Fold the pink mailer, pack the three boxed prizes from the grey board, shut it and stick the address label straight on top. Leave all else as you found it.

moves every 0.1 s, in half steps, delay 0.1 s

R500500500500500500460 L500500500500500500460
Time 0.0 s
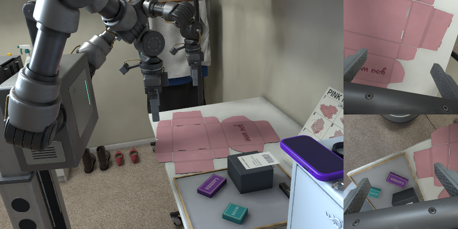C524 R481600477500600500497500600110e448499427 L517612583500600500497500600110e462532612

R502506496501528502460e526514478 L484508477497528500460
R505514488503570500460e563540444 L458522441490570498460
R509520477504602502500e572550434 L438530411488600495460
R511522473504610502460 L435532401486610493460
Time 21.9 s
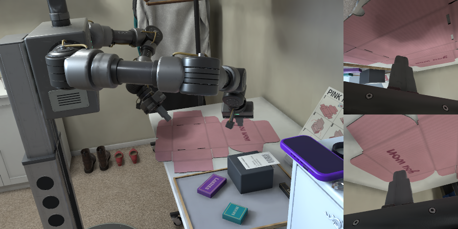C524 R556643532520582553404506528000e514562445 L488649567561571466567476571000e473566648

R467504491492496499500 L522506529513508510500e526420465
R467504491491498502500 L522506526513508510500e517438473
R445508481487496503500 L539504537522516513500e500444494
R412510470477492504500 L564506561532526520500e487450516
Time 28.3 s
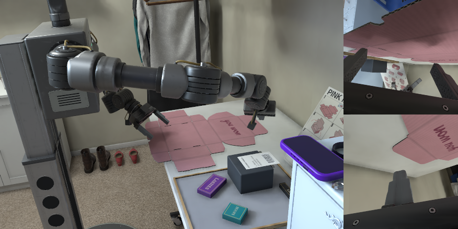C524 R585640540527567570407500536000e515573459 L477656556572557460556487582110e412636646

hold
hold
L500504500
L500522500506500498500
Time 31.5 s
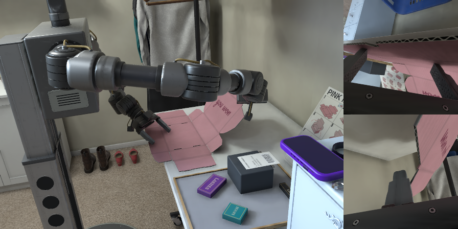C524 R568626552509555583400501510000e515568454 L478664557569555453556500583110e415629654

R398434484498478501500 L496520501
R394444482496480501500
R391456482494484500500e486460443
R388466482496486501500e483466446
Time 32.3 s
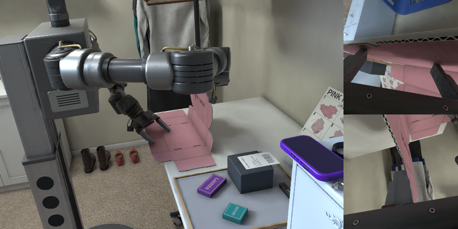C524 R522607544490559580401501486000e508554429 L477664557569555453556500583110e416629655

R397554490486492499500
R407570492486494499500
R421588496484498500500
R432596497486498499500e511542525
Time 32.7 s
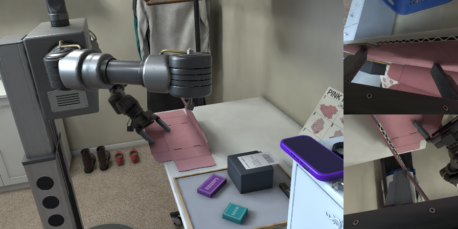C524 R502618542487566574402501482000e509559430 L477664557569555453556500583110e416629655

R444606495489500499500e507558523
R455602493494500500500e499568514
R475568495e496548508
R496522498e498514501
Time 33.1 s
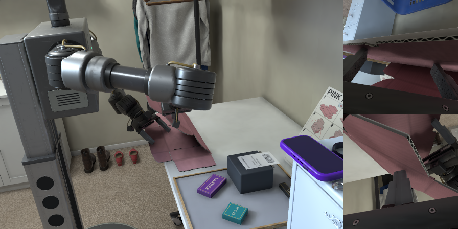C524 R491638541487570570402500482000e509570434 L477664557569555453556500583110e416629654

R519464505e504468499
R536422506501500502500
R552400509506500500500
R560402507510500502500
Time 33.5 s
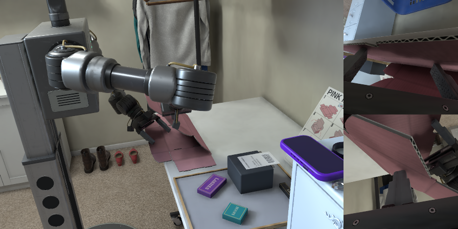C524 R495629542487570571402500482000e509562432 L478664557569555453556500583110e416629654

R575410508513500503500
R585422507515502503500e492464481
R597438510515504503500
R605454513514506504500
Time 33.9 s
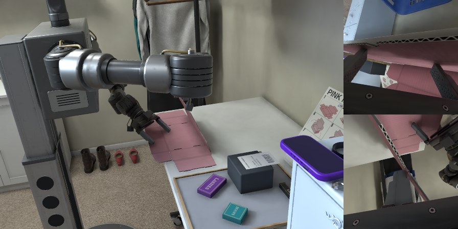C524 R510612543487563577401501483000e508554429 L477664557569555453556500583110e416629654

R612478518510508502500
R617500522506510500500
R615514516503508500500
R613520504503508500500e514508538
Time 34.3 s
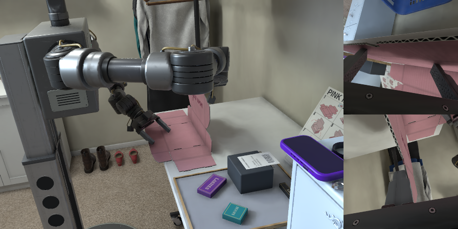C524 R532608546490558581401500488000e511556435 L477664557569555453556500583110e416629654

R604526478
R592528457
R559522461
hold
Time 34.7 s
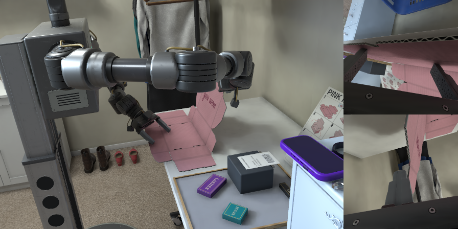C524 R551612540492557582400500490000e512558438 L477664557569555453556500583110e416629654

hold
hold
hold
hold
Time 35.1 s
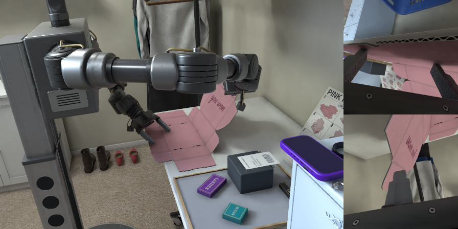C524 R552613540492557582400500491000e512558438 L477664557569555453556500583110e416629654

R504504499
R506504500
hold
hold
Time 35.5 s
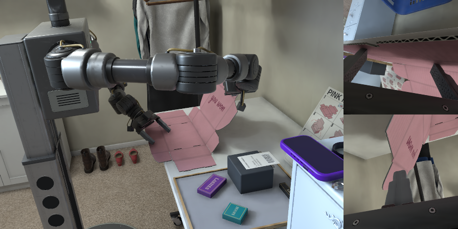C524 R552613539493557582400500491000e512558438 L477664557569555453556500583110e416629654

hold
hold
R469508463496502501500 L498498501502500509460
R437512428493504501500 L500478503505502509460
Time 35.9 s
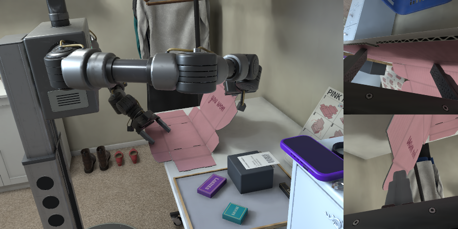C524 R550614538493558581400500491000e511558436 L477664557568556453556500583110e416629655

R423512411492506499500 L513472503513510512460
R425510420494506500500e451490411 L523476502522518513460
R432514434494506500500 L532490513528522515460
R438520451494506500500 L534498521528524515460
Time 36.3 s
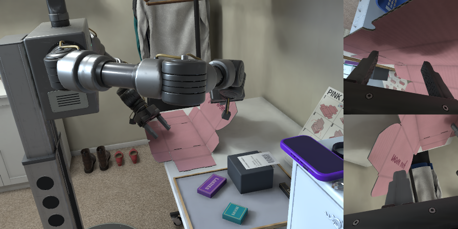C524 R535616522497562579400500496000e501557417 L481660557559567455565495576060e438614659

R441520464496506501500 L534502529530526517466
R435524469496508501500 L536504527532530520500
R421534478497512500500 L540502529535538523500
R409548491497518500500 L547502531536544527500e588374452
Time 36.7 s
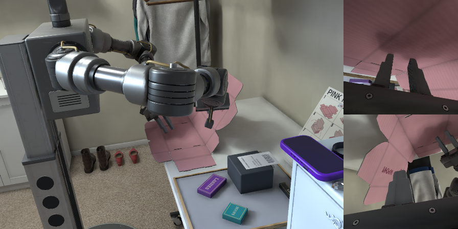C524 R522621516502564577400500502000e494559408 L489660562542581459580488559026e463587654

R401560513497520500500 L550500534534548531500e569390452
R401566528499522498500 L548498533530548530500e556412448
R399570538502524499500 L540504529523544528500
R400568537502524499500 L531514521515534521500
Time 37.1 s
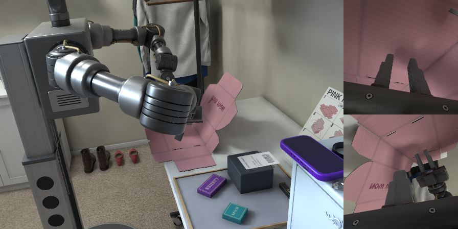C524 R503634520514565575402501517000e493570408 L498660568514594468596496529026e474570645

R397568537504524499500 L517528511510520512500
R403566537504522499500e479634534 L505536503
R414560531504520499500e459640529 L498532501
R427548528503518497500e434642521 L500522500
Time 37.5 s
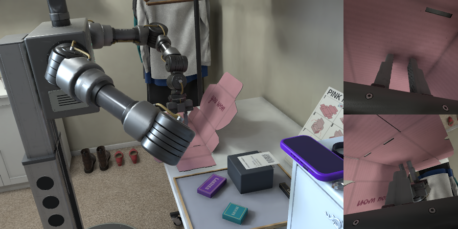C524 R484647528525563574405501532000e490595414 L500666569506596472598500520026e477571640

R434544524503516497500e398652515 L500518500
R437544524506516498500e365658517 L500518500500500500500
R443546522506516498500e342648520
R444548524506516498500e327632530
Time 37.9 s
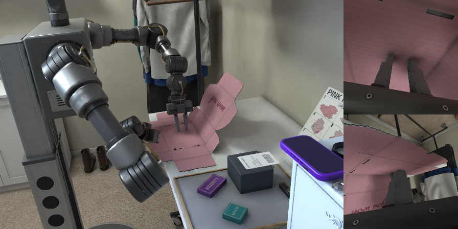C524 R471654532532561573409500541000e475616417 L500666569506596472598500520026e477571640

R442558533505516496500e326612545
R442574546505516496500e347590558
R464582556505512496500e408560564
R492578562
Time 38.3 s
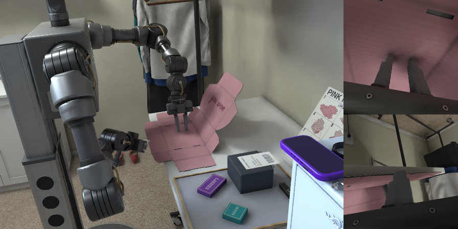C524 R458669541541558571413500550000e440641429 L500666569506596472598500520026e477571640

R527556551
R548528533
R544508515
hold
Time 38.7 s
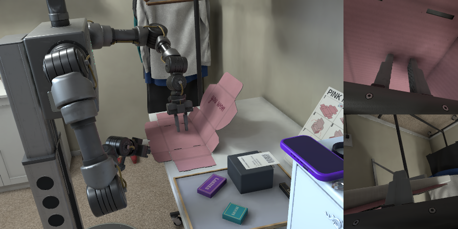C524 R465676548542557571414500551000e445643435 L500666569506596472598500520026e477571640

hold
R503500500
hold
R503492500498498501500
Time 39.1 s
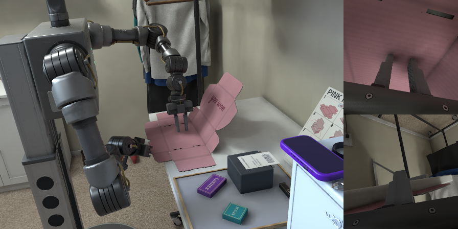C524 R465676548542557571414500551000e446643435 L500666569506596472598500520026e477571640

R500476500497496503500
R500460500494494502500
R501454502493490504500
R507452505491486505500e566478504
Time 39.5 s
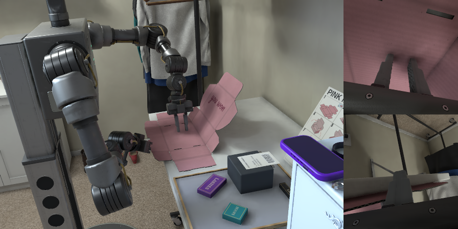C524 R464670548538560570412500547000e449642435 L500666569506596472598500520026e477571640

R514452507490482506500e613456507
R516456510488482507500e654428519
R521466509487482506500e680398534
R522472508487484506500e691368559
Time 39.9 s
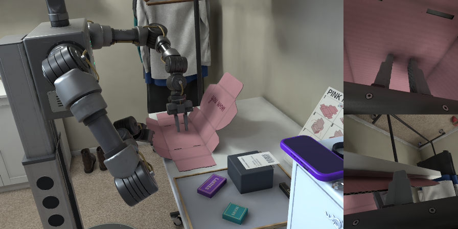C524 R466661549527567569407500536000e474630437 L500666569506596472598500520026e477571640

R526478507485484504500e686344584 L500518500
R534478506483482504500e665334599
R541482505483482504500
R548484504483482504500
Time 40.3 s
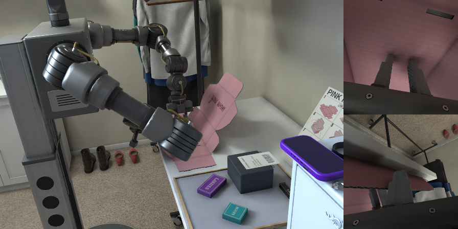C524 R471656550518573566403501526000e504602452 L500666569506596472598500520026e477571640

R549488506483484504500
R552492509485486504500
R555496509487490503500
R556502511488494502500
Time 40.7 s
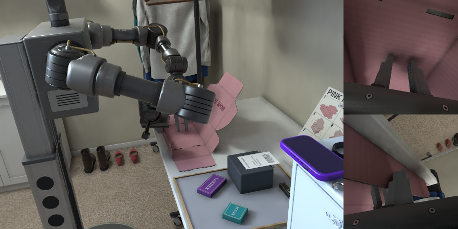C524 R479654551509580559401500516000e512585460 L500666569506596472598500520026e477571640

R554508512490498501500
R552516512490500501500
R545516510493502501500
hold
